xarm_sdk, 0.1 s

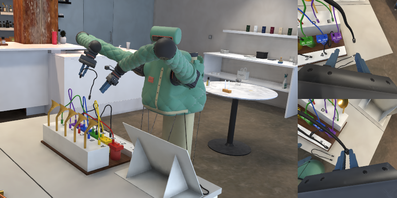R 637 -212 384, 51 4 -86, 64 -69 35, 12. L 562 -77 295, 58 -27 -77, -42 -91 0, 50. Base. Camera 1753 1642 780, -66 -71 -25, -74 67 6
right.set_servo_cartesian([636.7, -211.7, 384.2, 158.0, -22.1, 51.6])
right.set_gripper_position(94)
left.set_servo_cartesian([562.1, -76.6, 294.8, 179.9, -40.1, -24.6])
left.set_gripper_position(386)
base.move(0.0, 0.0, 0.0)

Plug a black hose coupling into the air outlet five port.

right.set_servo_cartesian([637.0, -209.2, 384.4, 158.1, -22.1, 51.6])
right.set_gripper_position(2)
left.set_servo_cartesian([562.7, -74.9, 294.5, 179.9, -40.1, -24.7])
